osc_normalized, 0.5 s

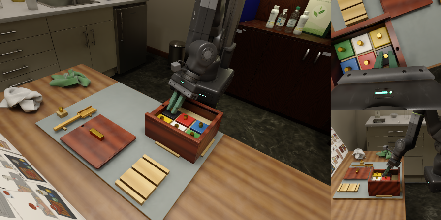R 445 32 97, 47 -18 -87, -34 -94 1, 14. Base. Camera 974 274 539, -70 -36 -61, -51 86 8

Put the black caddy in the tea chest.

[0.000, 0.000, 0.000, 0.000, 0.000, 0.000, 0.46, 0.000, 0.000, 0.000]
